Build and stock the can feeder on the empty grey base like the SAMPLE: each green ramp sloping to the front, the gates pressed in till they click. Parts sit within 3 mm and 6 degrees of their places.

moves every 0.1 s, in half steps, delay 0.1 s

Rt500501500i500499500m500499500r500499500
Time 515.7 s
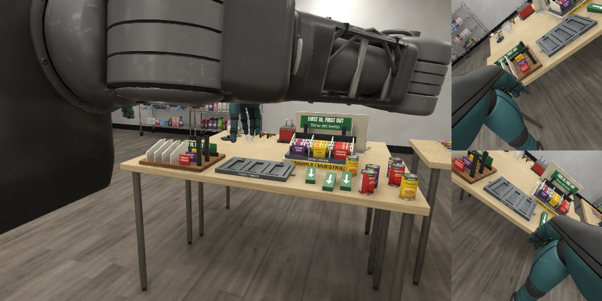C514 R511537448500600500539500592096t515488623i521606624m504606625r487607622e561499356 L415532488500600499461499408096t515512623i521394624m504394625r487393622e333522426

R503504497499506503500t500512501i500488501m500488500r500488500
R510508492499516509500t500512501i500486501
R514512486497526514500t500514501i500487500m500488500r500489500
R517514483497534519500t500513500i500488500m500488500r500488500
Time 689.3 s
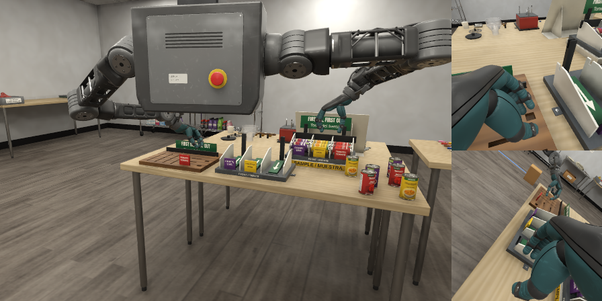C514 R602548536501600499406501535048t515515624i521579626m504579625r487579622e627479445 L465581601546586480462499408022t515472625i524435626m506435626r490460566e367524528

L435520472509500522500
L463510483506500513500
hold
L500500500
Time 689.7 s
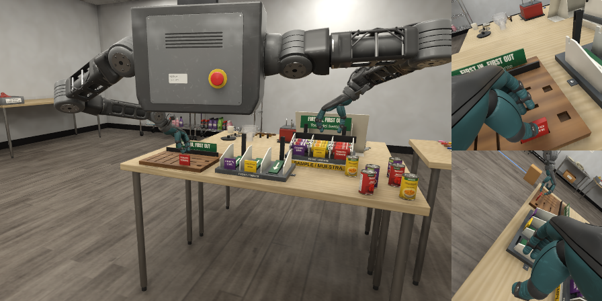C514 R602548536501600499406501535048t515515624i521579626m504579625r487579622e627479445 L451585596532594486461500408022t515472625i524435626m506435626r490460566e359517523

hold
hold
L500520500498500501500
L500538500
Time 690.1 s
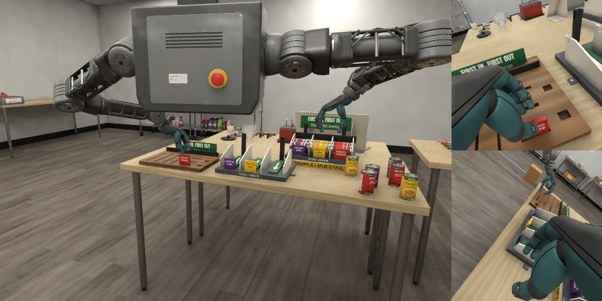C514 R602548536501600499406501535048t515515624i521579626m504579625r487579622e627479445 L451585596532594486461500408022t515472625i524435626m506435626r490460566e359517523

L501546497
L501540497
L500524500
hold
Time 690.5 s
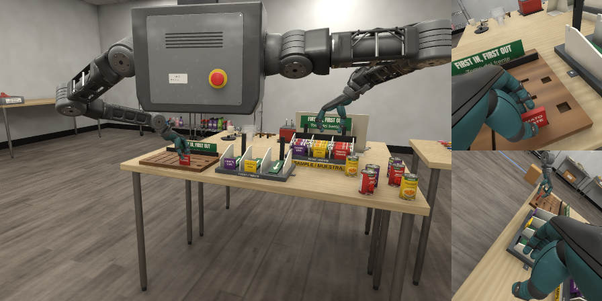C514 R602548536501600499406501535048t515515624i521579626m504579625r487579622e627479445 L451592595531594485461499408022t515472625i524435626m506435626r490460566e361520523

L500502500
Lt500493500i500506500m500506500
L500500500498500501500
Lt500493500i500506500m500506500
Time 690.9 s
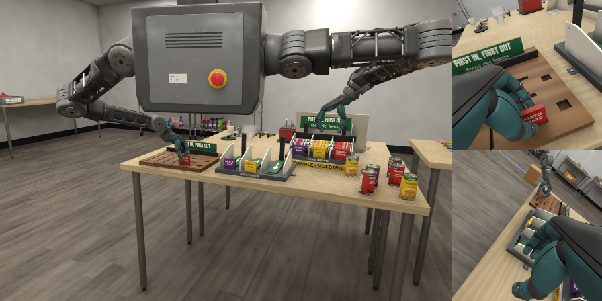C514 R602548536501600499406501535048t515515624i521579626m504579625r487579622e627479445 L451594595531594486461499408016t515469625i524438626m506438626r490460566e362521523

Lt500494500i500506500m500506500
Lt500494500i500506500m500506500
Li500507499m500506499
Lt501489496i499505498m500505497r500500499
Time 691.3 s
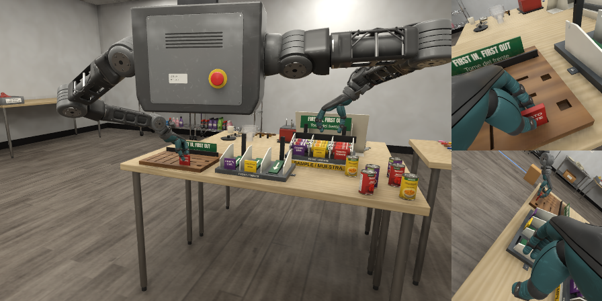C514 R602548536501600499406501535048t515515624i521579626m504579625r487579622e627479445 L451594595531594485461498408006t515464625i524443626m506444626r490460566e362521523

Lt503471487i497512495m499512493r500500497
Lt506457475i495519490m498519488
Lt507456472i494522488m498522486r500500497
L500496500t507456472i495524488m498523486r500500497
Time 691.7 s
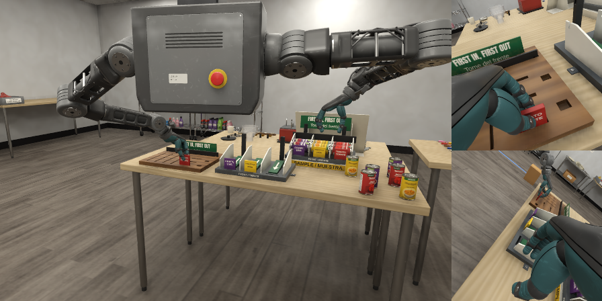C514 R602548536501600499406501535048t515515624i521579626m504579625r487579622e627479445 L451594595531594485461498408002t515461624i523444626m507444626r490460564e362521523

L500476500t508457473r500500497
L500456500r500500497
L500462500r500499497
hold
